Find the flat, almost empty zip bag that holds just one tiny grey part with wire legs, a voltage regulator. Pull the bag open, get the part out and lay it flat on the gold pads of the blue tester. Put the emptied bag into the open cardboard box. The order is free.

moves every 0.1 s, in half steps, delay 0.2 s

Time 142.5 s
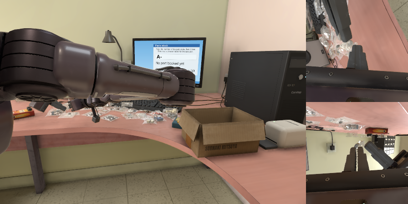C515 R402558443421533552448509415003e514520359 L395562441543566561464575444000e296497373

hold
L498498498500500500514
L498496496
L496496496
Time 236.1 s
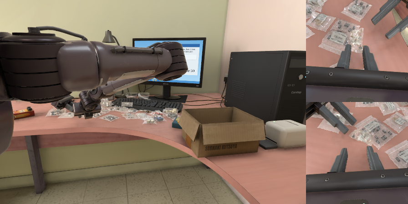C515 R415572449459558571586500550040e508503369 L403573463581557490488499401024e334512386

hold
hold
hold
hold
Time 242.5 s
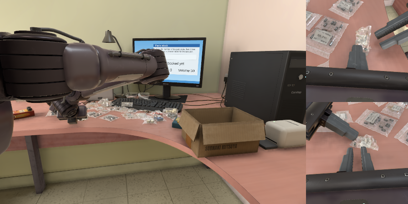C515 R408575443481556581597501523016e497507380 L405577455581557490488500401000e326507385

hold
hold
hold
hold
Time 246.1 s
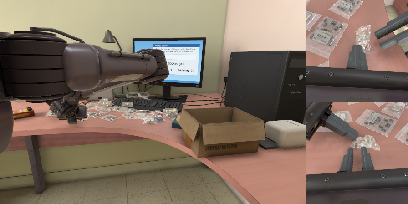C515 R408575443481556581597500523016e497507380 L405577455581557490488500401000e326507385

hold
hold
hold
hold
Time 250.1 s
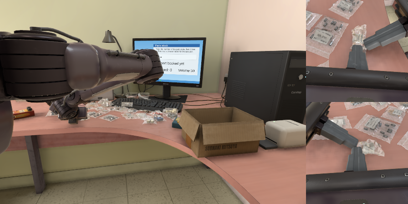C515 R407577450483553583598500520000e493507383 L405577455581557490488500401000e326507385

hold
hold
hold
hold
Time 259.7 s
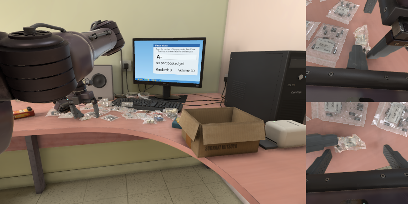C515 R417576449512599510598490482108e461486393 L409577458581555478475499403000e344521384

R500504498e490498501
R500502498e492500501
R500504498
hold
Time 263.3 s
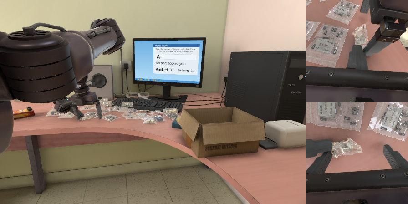C515 R420578450512599510598490482108e461485393 L409577458581555478475499403000e344521384

hold
hold
R502498496
R504498496
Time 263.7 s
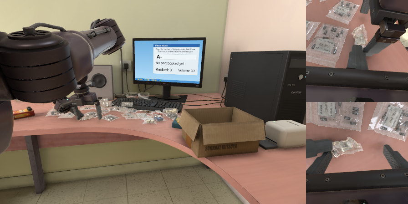C515 R420578449512599510598490482108e461485393 L409577458581555478475499403000e344521384

R506498499
R506498499
R504498496
R504498496
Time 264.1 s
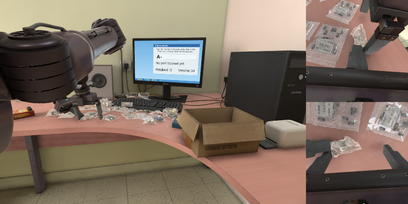C515 R421578449512599510598490482108e463485393 L409577458581555478475499403000e344521384

R504498498
R504498498
R506498497
R506498497
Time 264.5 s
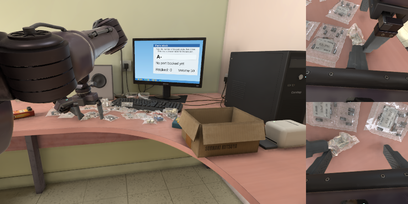C515 R422578449512599510598490482108e463485393 L409577458581555478475499403000e344521384

hold
hold
hold
hold
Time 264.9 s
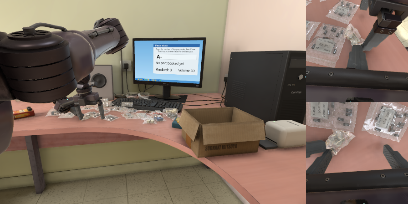C515 R423578449512599510598490482108e464485392 L409577458581555478475499403000e344521384

hold
hold
hold
hold
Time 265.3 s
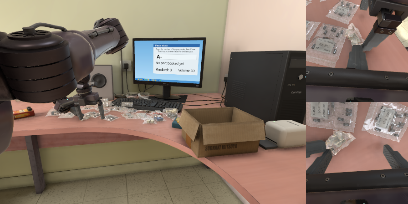C515 R423578449512599510598490482108e464485392 L409577458581555478475499403000e344521384

hold
hold
hold
hold
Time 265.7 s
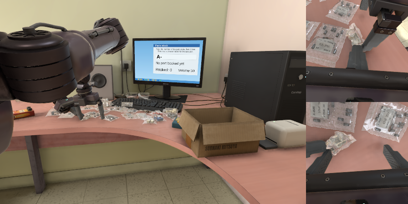C515 R423578449512599510598490482108e464485392 L409577458581555478475499403000e344521384

hold
hold
hold
hold
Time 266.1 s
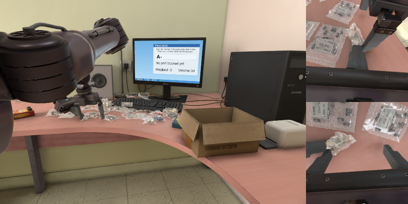C515 R423578449512599510598490482108e464485392 L409577458581555478475499403000e344521384

hold
hold
hold
hold
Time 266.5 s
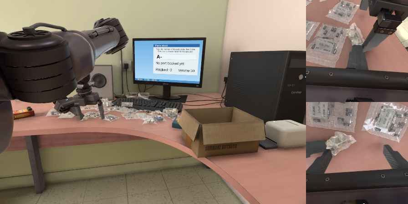C515 R423578449512599510598490482108e464485392 L409577458581555478475499403000e344521384

hold
hold
hold
hold
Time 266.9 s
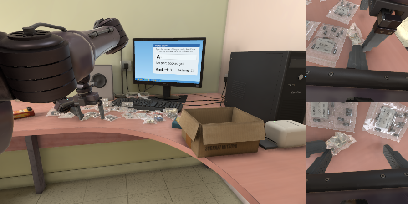C515 R423578449512599510598490482108e464485392 L409577458581555478475499403000e344521384

hold
hold
hold
hold
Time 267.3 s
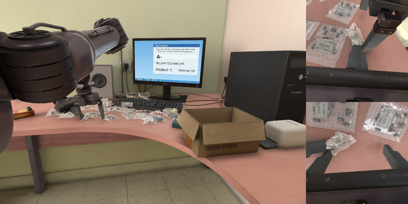C515 R423578449512599510598490482108e464485392 L409577458581555478475499403000e344521384

hold
hold
hold
hold
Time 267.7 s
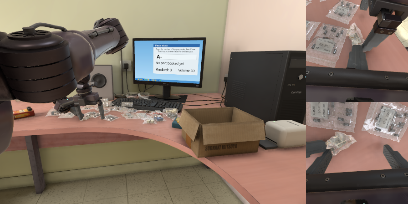C515 R423578449512599510598490482108e464485392 L409577458581555478475499403000e344521384

hold
hold
hold
hold
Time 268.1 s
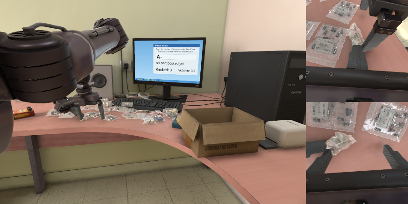C515 R423578449512599510598490482108e464485392 L409577458581555478475499403000e344521384

hold
hold
hold
hold
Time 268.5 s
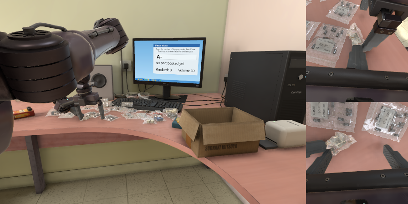C515 R423578449512599510598490482108e464485392 L409577458581555478475499403000e344521384

hold
hold
hold
hold
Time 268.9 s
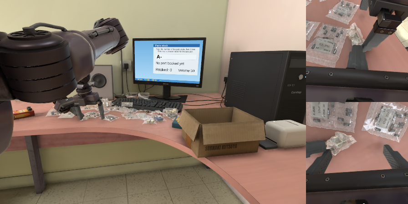C515 R423578449512599510598490482108e464485392 L409577458581555478475499403000e344521384

hold
hold
hold
hold
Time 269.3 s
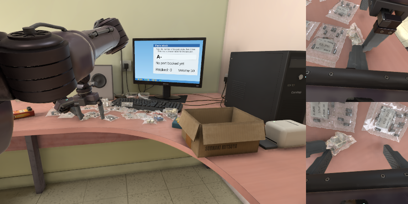C515 R423578449512599510598490482108e464485392 L409577458581555478475499403000e344521384

hold
hold
hold
hold
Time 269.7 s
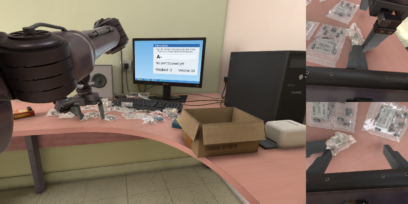C515 R423578449512599510598490482108e464485392 L409577458581555478475499403000e344521384

hold
hold
hold
hold
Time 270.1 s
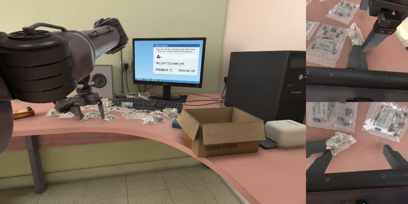C515 R423578449512599510598490482108e464485392 L409577458581555478475499403000e344521384

hold
hold
hold
hold
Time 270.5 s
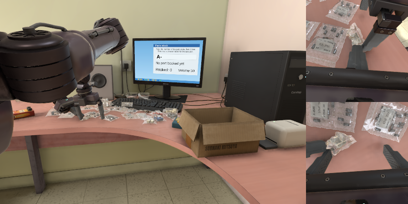C515 R423578449512599510598490482108e464485392 L409577458581555478475499403000e344521384

hold
hold
hold
R498490498500498502492
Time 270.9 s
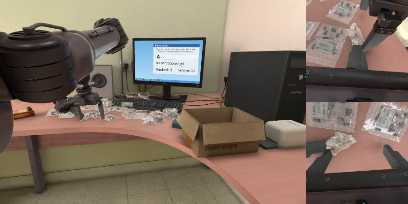C515 R423578449512599510598490482108e464485392 L409577458581555478475499403000e344521384

R498484498500494504500
R496482500500492504500
R494482499497492506500
R490486501497490508500
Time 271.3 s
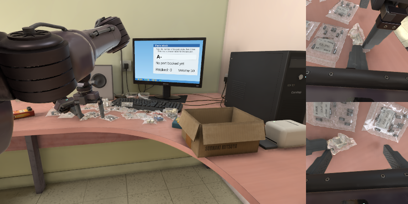C515 R423575449510599510599492486108e466483392 L409577458581555478475499403000e344521384

R486492502499488508460
R483494504497486508460
R481494504497486508468
R481494504499486508500
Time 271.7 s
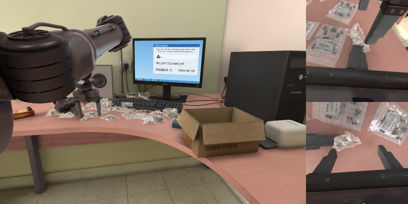C515 R420573450503600508600498495072e466483391 L409577458581555478475499403000e344521384

R483494504499488508500
R490496501498492504500
hold
hold
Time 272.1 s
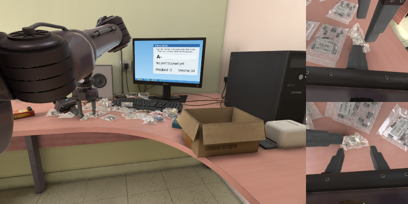C515 R416572451497600507600503504054e466483392 L409577458581555478475499403000e344521384

hold
hold
hold
hold
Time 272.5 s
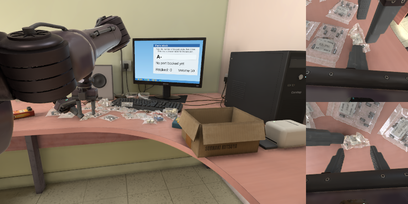C515 R417572451497600507600503504054e466483392 L409577458581555478475499403000e344521384

hold
hold
hold
hold
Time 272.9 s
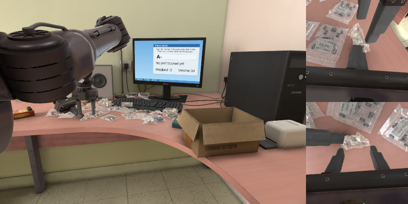C515 R417572451497600507600503504054e466483392 L409577458581555478475499403000e344521384

hold
hold
hold
hold
